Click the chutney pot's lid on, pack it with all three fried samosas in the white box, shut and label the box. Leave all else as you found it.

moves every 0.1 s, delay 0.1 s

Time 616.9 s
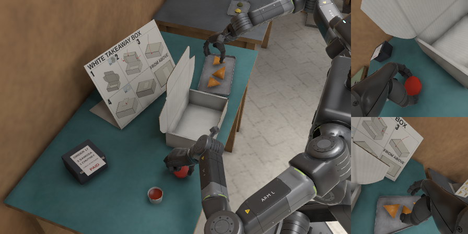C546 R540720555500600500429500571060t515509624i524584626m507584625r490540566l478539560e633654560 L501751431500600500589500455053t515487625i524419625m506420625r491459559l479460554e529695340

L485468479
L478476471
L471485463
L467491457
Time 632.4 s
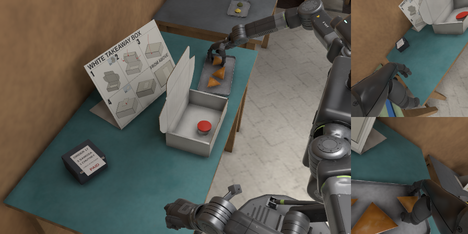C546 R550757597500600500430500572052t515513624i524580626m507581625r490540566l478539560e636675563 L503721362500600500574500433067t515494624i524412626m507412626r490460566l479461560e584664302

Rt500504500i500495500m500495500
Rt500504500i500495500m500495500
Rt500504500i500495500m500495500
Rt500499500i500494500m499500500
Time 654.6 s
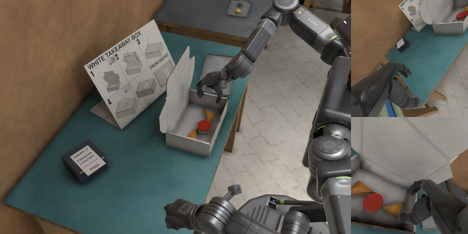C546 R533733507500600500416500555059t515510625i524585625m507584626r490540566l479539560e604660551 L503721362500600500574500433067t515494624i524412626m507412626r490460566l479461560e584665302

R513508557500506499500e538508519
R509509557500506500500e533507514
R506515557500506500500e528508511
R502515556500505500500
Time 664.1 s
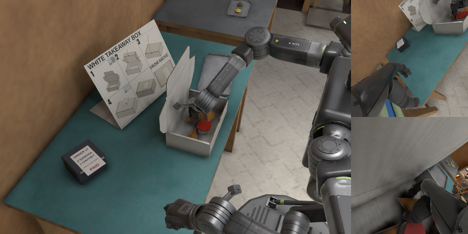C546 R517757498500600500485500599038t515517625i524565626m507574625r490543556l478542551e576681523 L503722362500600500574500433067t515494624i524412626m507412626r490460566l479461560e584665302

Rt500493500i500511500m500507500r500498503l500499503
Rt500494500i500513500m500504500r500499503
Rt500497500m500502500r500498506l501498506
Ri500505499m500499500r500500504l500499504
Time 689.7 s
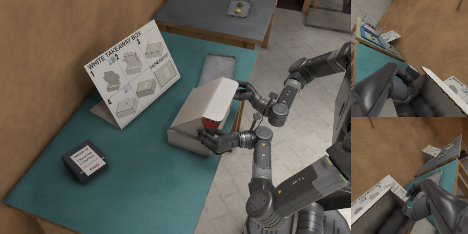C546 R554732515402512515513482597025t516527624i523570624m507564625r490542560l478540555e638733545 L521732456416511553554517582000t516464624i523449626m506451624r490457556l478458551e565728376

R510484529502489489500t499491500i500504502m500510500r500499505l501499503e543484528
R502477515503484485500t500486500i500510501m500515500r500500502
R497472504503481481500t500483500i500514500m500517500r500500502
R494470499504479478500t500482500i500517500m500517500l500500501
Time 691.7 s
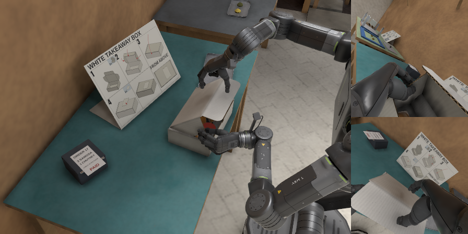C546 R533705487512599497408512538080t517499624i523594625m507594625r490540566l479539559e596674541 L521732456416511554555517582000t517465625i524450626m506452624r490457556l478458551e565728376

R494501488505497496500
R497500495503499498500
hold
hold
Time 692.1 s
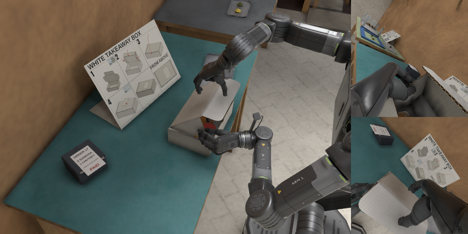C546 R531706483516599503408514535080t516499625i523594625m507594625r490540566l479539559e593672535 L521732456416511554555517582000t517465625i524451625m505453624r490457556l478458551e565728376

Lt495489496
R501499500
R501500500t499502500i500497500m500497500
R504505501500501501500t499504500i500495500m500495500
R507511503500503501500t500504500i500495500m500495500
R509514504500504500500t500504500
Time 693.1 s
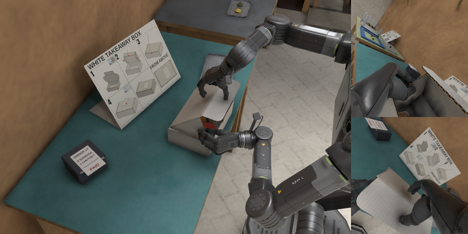C546 R534712485515599502409513541068t515505625i523587625m507588625r490540566l479539559e594676538 L521732456416511554555517582000t517465625i524451625m505453624r490457556l478458551e565728376

Rm500502500r500500501
hold
hold
Lt497494498i499504498m500501499
Rt499499499 Lt500499500i500499500m500501500e504503499
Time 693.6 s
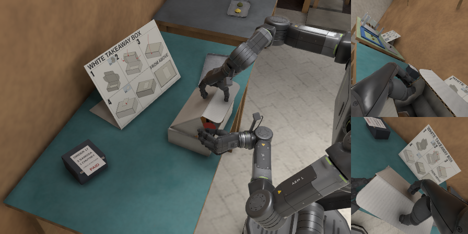C546 R535714485515599502410513542067t516506625i523588625m507588625r490540566l478539560e595677538 L521732456416511553555517582000t517465625i524451625m505453623r490457556l478458551e565728376

Lt500501500m500499500
Lt500501500i500498500m500498500
Lt499502500i500498500m500497500
Lt500503500i500497500m500496500
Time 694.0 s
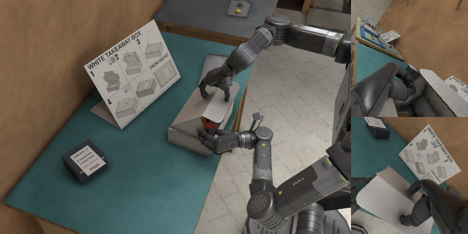C546 R535714485515599502410513542068t515505624i523588625m507588625r490540566l478539560e595677538 L521732456416511554555518582003t517468625i524449625m505451623r490457556l478458551e566729376

Rt499500501 Lt499508500i500488500m500488501r500501502l501501503
Lm500486502r500502506l500501503
Lt499503499i500490500r500501505l501502506
Lt499498500m501494501
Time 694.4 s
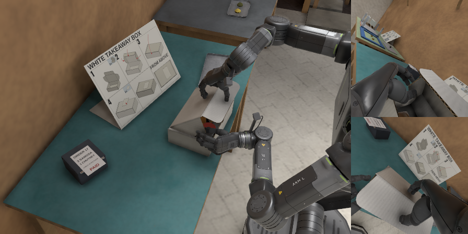C546 R535714485515599502410513542068t515505625i523588625m507588625r490540566l478539560e595677538 L521732456416511554555518582022t516474625i524437625m506437625r490459561l478460554e566729376

Lr500500502l500500503
Lt499498500r500500502l500500502
Lr500500502
Lr500500502e505505499
L506498497l501500501e510509496
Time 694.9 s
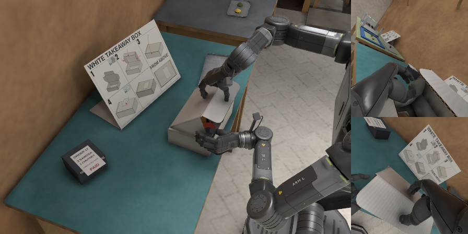C546 R535714485515599502410513542068t515505625i523588625m507588625r490540566l478539560e595677538 L521732456416511554555518582022t515472625i524435625m506435625r490459563l478461558e566729376

L514497492r500500501e515512491
Rt500501500 L519496484r500501501e519513483
L517496476l500500501e524513476
L506497467r500501501e527509466
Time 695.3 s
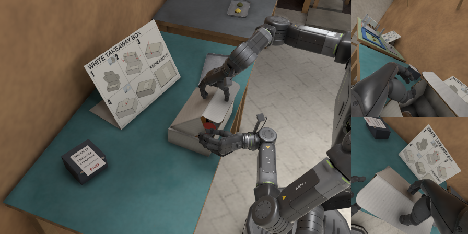C546 R535714485515599502410513542068t515505625i523588625m507588625r490540566l478539560e595677538 L526731452416512554555518582022t515472624i524435625m506435625r490459565l479461559e573735370

L490497458e528503456
L476496459498503498500e522493453
Rt500500499 L468492470495509494500e507480456
R501500501 L464488488492515490500e489467464
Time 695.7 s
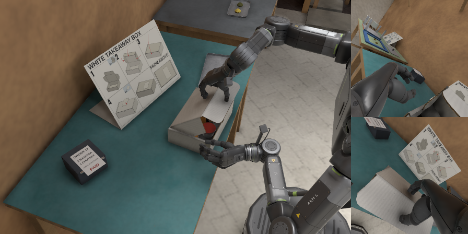C546 R535714485515599502410513542067t515506625i523588625m507588625r490540566l478539560e595677538 L521731437418514556557518580022t515472624i524435625m506435625r490460566l479461560e581732353

R501500501 L463485506490519486500e477462476
L463482519488521484500e471461487
L463481525487522483500e468460495
Rt500500501 L463481527487523482500e466459501
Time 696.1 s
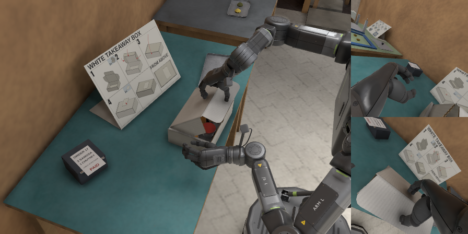C546 R535714485515599502410513542068t515505624i523588625m507588625r490540566l478539560e595677538 L508727439436533569576516563022t515472624i524435625m506435625r490460566l479461560e574721347

L463481527487524482500e466458508
Rt500501501 L463481527487524482500e465458515
L462481528486524482500e464457524
L463483530486524482500
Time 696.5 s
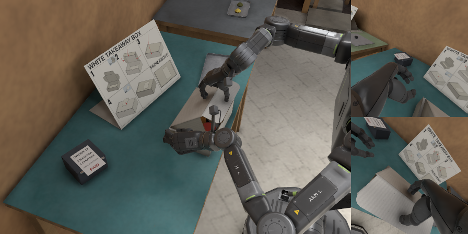C546 R535714485515599502410513542068t515505625i523588625m507588625r490540566l478539560e595678538 L492721451474560576595502531022t515472624i524435625m506435625r490460566l479461560e558702352

L464485534486524483500
L472493539487522484500
Rt501501500 L483504545488520487500
L497517549489517489500
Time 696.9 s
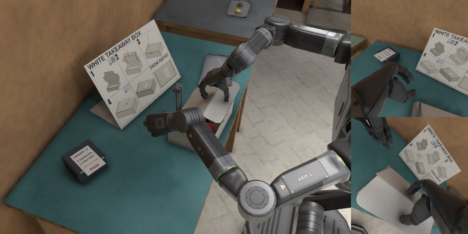C546 R535714485515599502410513542068t515505625i523588625m507588625r490540566l478539560e595677538 L481717462508573568599485505022t515472624i524435625m506435625r490460566l479461560e548692366

L507526549490513493500
L513531548492509495500
L515532546492508496500
L515531543493508496500
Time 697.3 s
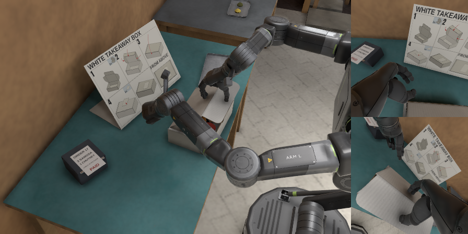C546 R535714485515599502410513542068t515505625i523588625m507588625r490540566l478539560e595677538 L483727480529578555596473489022t515472624i524435625m506435625r490460566l479461560e544691390

L514528538494507497500e506498551
L512525527496505498500e507498537
L511522514497502499500e505503520
Rt500501499 L510520503e503509504
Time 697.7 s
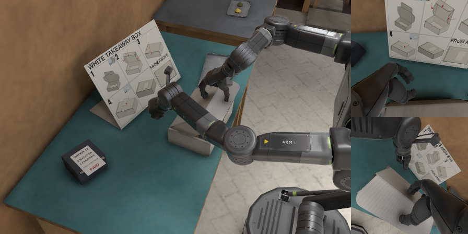C546 R535714486515599502410513542068t516505625i523588625m507588625r490540566l478539560e595677538 L488739495538581545593467482022t515472624i524435625m506435625r490460566l479461560e546691409

Rt499501499 L510519498499500500500
L507512497
L505506498
L502500499
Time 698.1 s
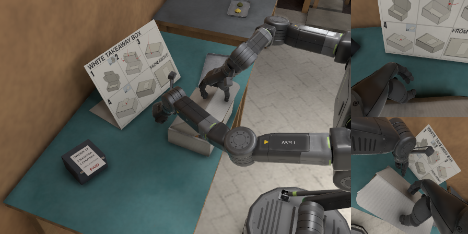C546 R535714485515599502410513542068t515505624i523588625m507588625r490540566l478539560e595677538 L492746495539581543592466482022t515472624i524435625m506435625r490460566l479461560e547695409

Rt500501501
hold
Rt500505501i500497500m500497500
R502501500502500503500i500498500m500498500l500500499 L504499499
R503503499503500506500t500512500i500495500m500496500r500500498l500500498 L506499499501501500500
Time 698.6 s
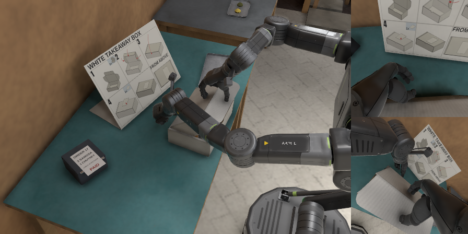C546 R535714485515599502410513542065t515506625i523587625m507587625r490540566l478539560e595677538 L492747495539581543592466482022t515472624i524435625m506435625r490460566l479461560e547695408

R504504499504500509500t501519498i500492500m500493499r500500497l501500497 L507499498
R504505498504499511500t501522498i500490500m500491499r500500497l501501497 L506499498
R504506498505499511500t501511499i500495500m500496500r500500497 L505499499
R504506499505499511500i500494500m500496500r500500497l501500498
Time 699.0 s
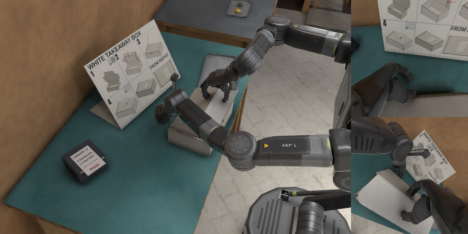C546 R536716485505600507409501542047t515518624i523581625m507580624r490540564l479539557e596678539 L493747494539581544592466481021t515471624i524435625m506435625r490460566l479461560e547696406

R504506499505499511500t500503500r500500497l500500498e502501503 Lt499502500
R504507499505499511500i500496500r500500497l500500498 Lt499503501
R504507499505500511500t500501500i500499500r500501498l500501498 Lt499504501
R504507499505500511500t500501500i500501500m500501500l500501499
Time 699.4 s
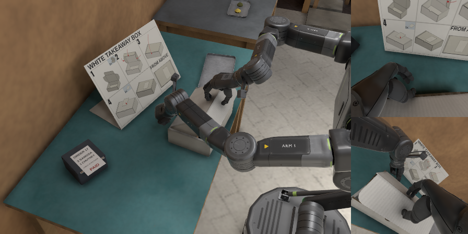C546 R536718485488598514410483540042t515519624i523577625m506577624r490540560l479540554e596679541 L494746494539581544592466481019t516469624i524435625m506435625r490460566l479461560e547696405

R504507499506500512500i500501500r500500501l500500501 Lt499505500
R504507499506499512500t500501500
R503507499505500511500t501500500i500501500m500501500 Lt498505500
R503507500505500511500t500499500i500502500m500502500 Lt498506501
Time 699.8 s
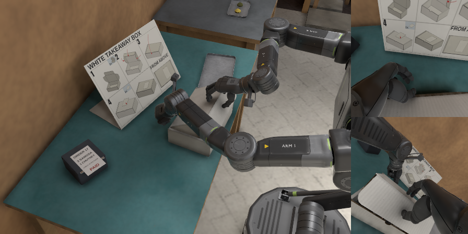C546 R537720484473594521414467538045t515517624i523577625m506578624r490541560l478540555e596682540 L494747494539581544592466481020t516470624i524435625m506435625r490460566l479461560e547696406

R502507500505500512500m500501500
R503507500505500512500e498504496 Lt498507501
R502507500505500512500t500503500m500499500
R502507500505500512500t501504500 Lt498507501
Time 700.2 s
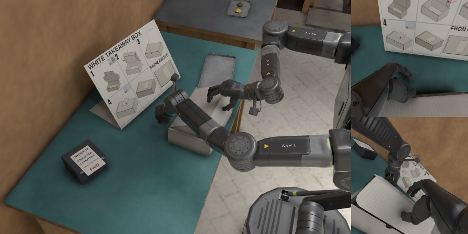C546 R538722484461589526419454536050t515514624i523579625m507579625r490541561l478540555e596683539 L494747494539581544592466481020t516470624i524435625m506435625r490460566l479461560e547696406

R502508500505501511500t501505500
R502508500506501511500t500501500i500498500m500499501r500500506l500499505
R502508500506501512500t501506500i500497500r500500505 Lt497507501
R503509500505500512500t501508500i500496500m500498500r500500502l501500502 Lt497507501
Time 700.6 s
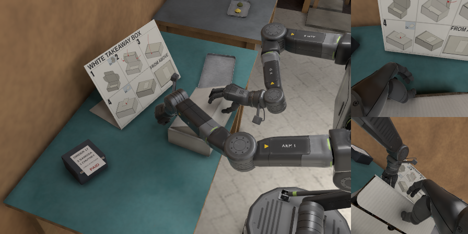C546 R538725484448579532428439532049t515514624i523578625m507578625r491540564l478539557e594687536 L494746494539581544592466481021t516471624i524435625m506435625r490460566l479461560e547696406

R503509500505500512500r500500498l501501498
R503509500505500511500t501498500i500498500m500497500r500500501l500500501 Lt497507500
R503511500t501502500i500498500m500498500l500500501e501516495
R503511500t501505499i500497499m500497499r499500500l500500499e504518498
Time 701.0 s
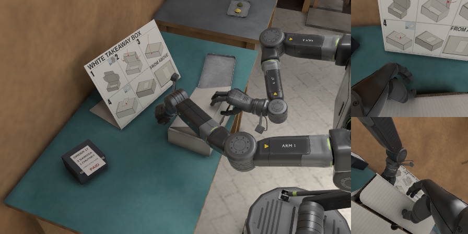C546 R539727483438569536436428528041t515519624i523575626m506576625r491540564l479539558e594690534 L494746494539581544592466481021t515471625i524435625m506435625r490460566l479461560e547696406

R503510500499501498500r500500497
R502508500498501495500t501504500m500499500r500500497
R502507500497500493500r500501498l500500499
R502505500497500493500
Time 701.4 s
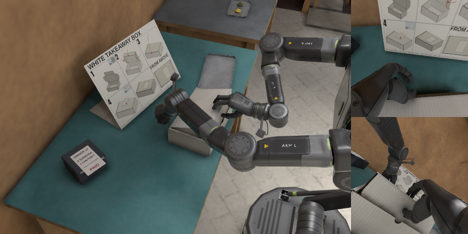C546 R540731483440571536435430529035t515523623i523572625m506573624r490540563l479540557e595695534 L494746494539581544592466481022t515472624i524435625m506435625r490460566l479461560e547696406

R501503500
Rt501504500i500496500m500497500
hold
Lt498505501
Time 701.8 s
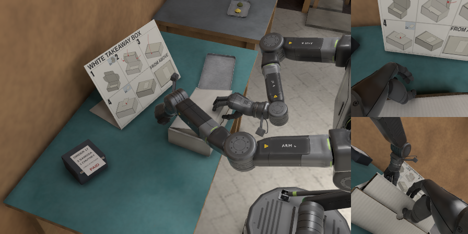C546 R541732482443575534432434531034t515523624i523572625m506572625r490541562l478540556e596695534 L494746494539581544592466481023t515473624i524435625m506435625r490460566l479461560e547696406

R500501501t501505499i500496500
R501503501499500499500t500502500i500498500m500499500
R502505500496500497500t500501500i500501500m500501500
R503508500494500495500t500499500 Lt498504501
R504510500492500494500t500498500i500502500m500502500
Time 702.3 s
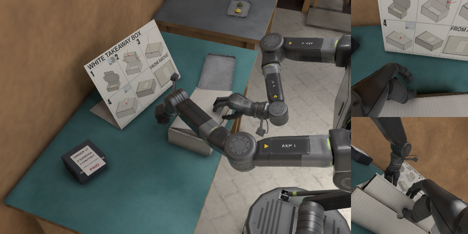C546 R541734482444577532430436533034t515523624i524572625m507572625r490541562l478540556e597696535 L494746494539581544592466481023t515473625i524435625m506435625r490460566l479461560e547696406

R505510499492500492500t500497500i500502500m500502500 Lt498503500
R506510498492500490500t500497500i500503500m500503500e505503506
R505509498493500488500t500491500i500509500m500508500r500500501l500500501e503501505 Lt499501500
R505509498494500488500t500489500i500513500m500511500r500500502l500500502e503501505 Lt499501500
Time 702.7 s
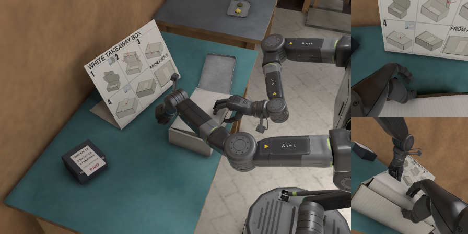C546 R543738481454585523424448539042t514520624i524576625m507577625r490541562l478540556e598698537 L494746494539581544592466481025t514474625i524435625m506435625r490460566l479461560e547696406

R503507499495500489500m500510500r500499503 Lt499500500
R502505500496500492500i500504500m499507500r500500502
R501504501497500495500i500498500r500500502l501500501 Lt499500500
Rm499500500r500500501 Lt499499500
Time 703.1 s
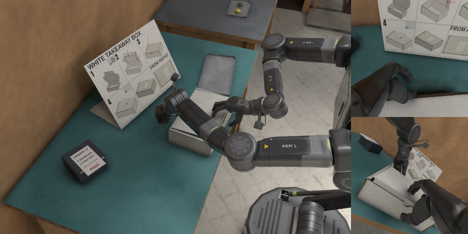C546 R545740481464592518418460541063t514510624i524587625m507588625r490540565l478540558e599698538 L494746494539581544592466481024t514474625i524435625m506435625r490460566l479461560e547696405

R501501500i500497500m500498500 Lt500499499
Ri500496500m500497500
Rm500496501l500500501 Lt500500499
Rm500495501 Lt499500500
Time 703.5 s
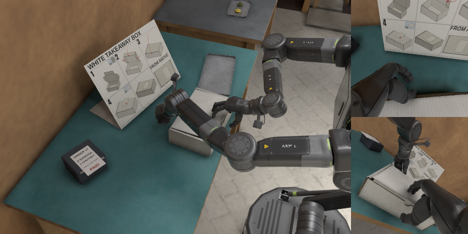C546 R545741481466592517418462542063t514510624i524586625m506589625r490541566l479539559e600699539 L494747494539581544592466481022t515472624i524435625m506435625r490460566l479461560e547696405

R501502500500500499500i500496501m500495501
R501504500m500494500
R501505500m500494500
R502505499i499498500
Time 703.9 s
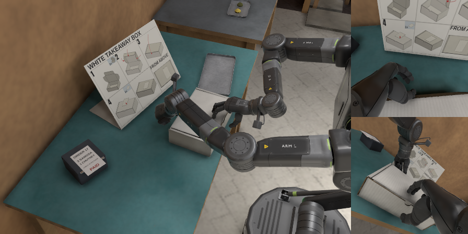C546 R545742481467593517417463542061t514510624i524583626m506587626r490540566l479539560e600699539 L494747494539581544592466481021t515471624i524435625m506435625r490460566l479461560e547696405

R502505499m500495500 Lt499501501
R501505499
R501507500i500500499m500495499
R501499500500500500500 Lt500501500
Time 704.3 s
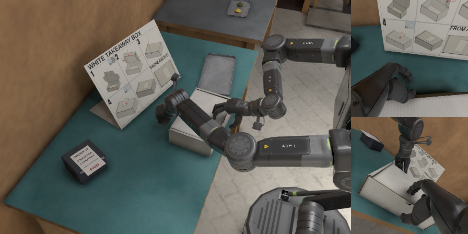C546 R545743481466592517418462542060t514510624i523583626m506586626r490540566l479539560e600700539 L494747494539581544592466481021t515471625i524435625m506435625r490460566l479461560e547696405

Rm501494500
Ri500501500 Lt500502500
hold
hold
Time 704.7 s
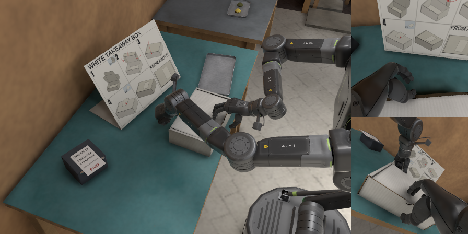C546 R544743481466592517418462542059t514510624i523583625m507583625r490540566l479539560e600700539 L494747494539581544592466481022t515472625i524435625m506435625r490460566l479461560e547696405

hold
R503493498 L498488501
R505485497m500498500 L495477503
R506477497m500501500 L495466503
R505474499500500499500m500503500 L500462499t500501500i499497500m500498500
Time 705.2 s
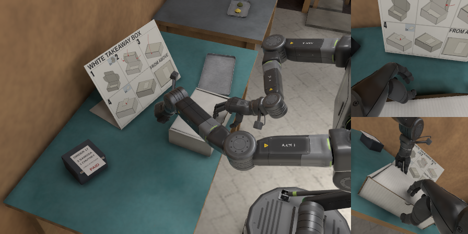C546 R545741480466593517418462542058t514510624i523584625m507581625r490540566l479539560e600699538 L493743495539581544592466481023t515473625i524435625m506435625r490460566l479461560e546694406

R502470502e497483505 L504457488500500504500t500503500i499496500m500496500
R500467508499499499500t501503500i500497500m500497500e500479510 L506455476500500509500i500496500
R505470518499497498500t501509500i500491500m499490500 L505466460499500516500
R513476528499496496500t500513500i500488500m499488500 L503478450499499520500e499494435
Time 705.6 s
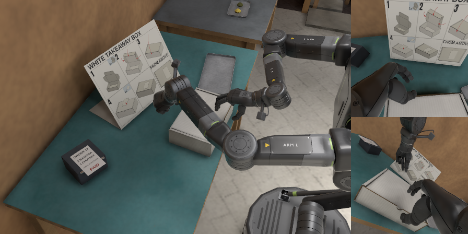C546 R546728482467593516417463541056t515511624i523582625m507581625r490540566l479539560e600692543 L493725489532584544595474481029t515475625i524431625m507431625r490460566l479461560e543687393

R519482535499495494500t500512500i500488500m500488500 L502488444499499523500
R521486537498494494500t500510500i500489500m500488500 L502490443499500524500
R522490537498494494500t500509500i500489500m500488500e542487540 L503493443499500524500
R522490537498494494500t500509500i500489500m500494500e545485538 L502493443499500524500
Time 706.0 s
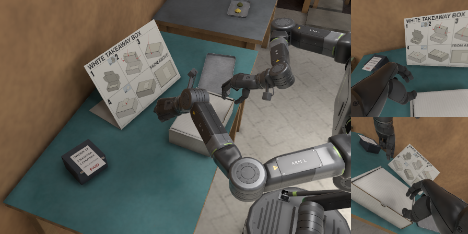C546 R553722495473596512411471536026t515525624i524567625m506565626r490540566l479539560e614687558 L492721467504590543598504483030t515476625i524431625m507431626r490460566l479461560e547687366

R522489537498494494500t500510500i500495500m500494500e548486533 L502493442499500524500
R522490537498494494500t500503500i500495500e552486531 L501494443499500524500
R522489538498494494500t500504500 L501493442499499525500
R522490538498494494500t500502499m500498499l500500499 L501494443499499525500
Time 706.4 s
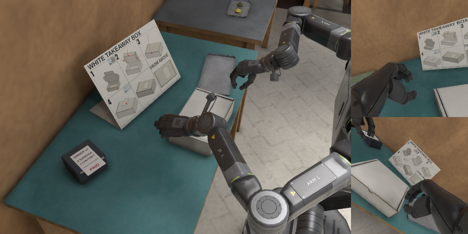C546 R562718509480598508407479529009t515534624i524559625m506558626r490540566l479539560e634681571 L491718444473587541592536483030t515476625i524431625m507431626r490460566l479461560e559689344

R522490537498495494500t501510497i499495498m500495497r500500498l500500498 L500494443499499524500
R522490537499495494500t500501500i500499500m500499500r500499500l500499500 L499495442499500524500
R521490536499494494500i500501501m500502501r500500501l500500501 L500495444499500524500
R521490536498494494500 L500496444499499524500
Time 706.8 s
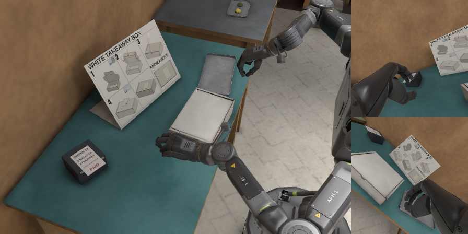C546 R571714524488599504403487522001t516539623i523555625m506555625r490540565l479539559e656677576 L490715421446574540575564483030t515476625i524431625m507431626r490460566l479461560e574689327

R520491534498495494500i500501500 L500496448499499523500
R519491534498495494500 L498497449499499522500
R517492532498495495500 L498497456499500519500
R516493529499496495500 L498497463499500516500
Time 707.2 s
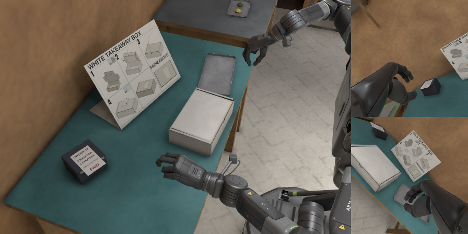C546 R578711535495600502401495516006t515537624i523557625m506558625r490540566l478539560e669675577 L489713403427557538555582483030t515476625i524431625m507431626r490460566l479461560e584686320

R513494522499497496500 L499497475500500512500
R508496515499498497500 L499499486500500507500
R505498510 L499499493500500504500
R503498507500499499500 L499499495
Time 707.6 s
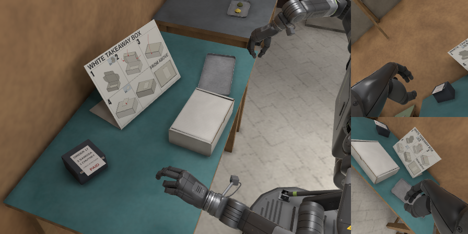C546 R584709544500600500401500511006t515537624i523557625m506558625r490540566l478539560e678674576 L489712392419544538540590482030t515476625i524431625m507431626r490460566l479461560e587683318

R502499504 L499500496500500501500
hold
hold
L500499501
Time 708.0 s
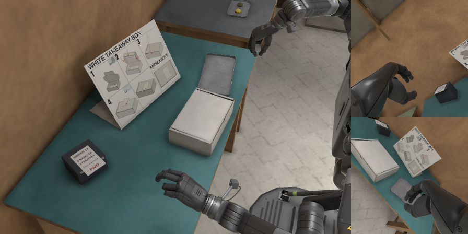C546 R585709546501600500401501510006t515537624i523557625m506558625r490540566l478539560e680673575 L488712390418543538539590482030t515476625i524431625m507431626r490460566l479461560e588682318

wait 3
R499500501 L499499501
hold
R499500501
hold
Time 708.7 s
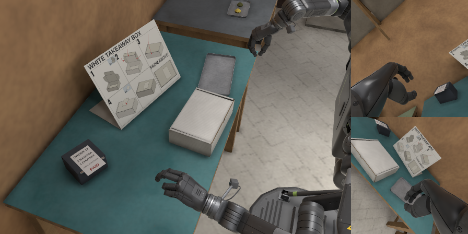C546 R584709546501600500401501510006t515537624i523557625m506558625r490540566l478539560e679673575 L488712390418542538539591482030t515476625i524431625m507431626r490460566l479461560e587682318

hold
hold
B501504496
B502514487
B503526475
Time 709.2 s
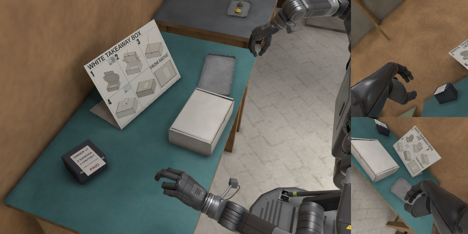C546 R585709546501600499401501512006t515537624i523557625m506558625r490540566l478539560e680673573 L487711392418542539538591481030t515476625i524431625m507431626r490460566l479461560e584682317

B505538465
B508548456
B509554450
B510558445
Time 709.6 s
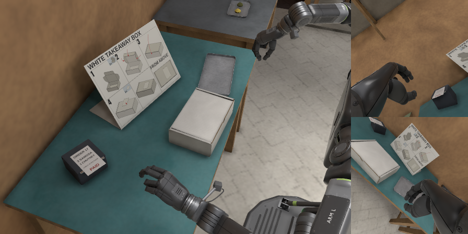C546 R589709536501600500403501524006t515537624i523557625m506558625r490540566l478539560e686673551 L471712395424542549536591477030t515476625i524431625m507431626r490460566l479461560e559682309

B510557445
B510556447
B508551452
B507543460
